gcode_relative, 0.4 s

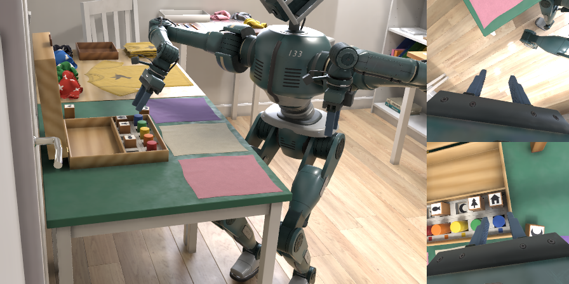R 397 -379 849, 42 -27 -87, -56 -83 0, 40. L 368 315 955, 0 0 -100, -98 -17 0, 50. Base. Camera 1737 826 1525, -76 -50 -41, -57 82 6

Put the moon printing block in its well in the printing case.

T1 G91 G1 X-14.8 Y-8.5 Z-0.6 A0.4 B0.4 C14.5 S40.4
